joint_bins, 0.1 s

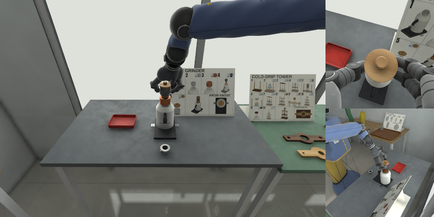R joints 126 44 -114 117 -69 -10 -108, 827 -229 241, 58 -1 -82, -2 -100 -1, 51, tips 0 -37 176, 15 37 178, -15 37 178. Torso joints 506. Base. Camera 142 -29 583, 81 -22 -54, -27 -96 0

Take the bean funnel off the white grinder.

129 128 129 128 127 129 128 58 128 130 127 128 126 128 128 126 128 128 128 128 128
